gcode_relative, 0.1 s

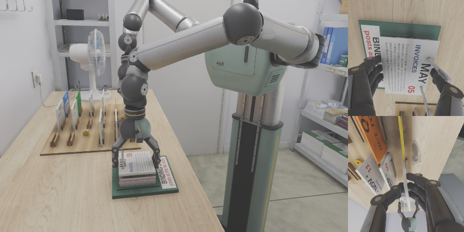R 412 -288 157, 17 30 -94, -86 52 1, 1, tips 0 -9 146, 23 8 147, 0 9 147, -23 10 147. L 591 -2 60, 0 1 -100, 85 -53 -1, 104, tips 0 63 145, 23 -59 147, 0 -58 147, -23 -58 147. Base. Camera 1026 614 485, -65 -68 -34, -73 68 3

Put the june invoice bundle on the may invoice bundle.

T1 G91 G1 X-4.5 Y3.2 Z20.8 A0.2 B0.1 C-0.1 S0.0
T2 G91 G1 X-0.1 Y0.2 Z4.5 A0.0 B0.0 C0.0 S105.9
T2 M100 (thumb) 0.0 2.0 -0.2
T2 M100 (index) 0.0 -2.3 -0.1
T2 M100 (middle) 0.0 -2.3 -0.1
T2 M100 (ring) 0.0 -2.2 -0.1
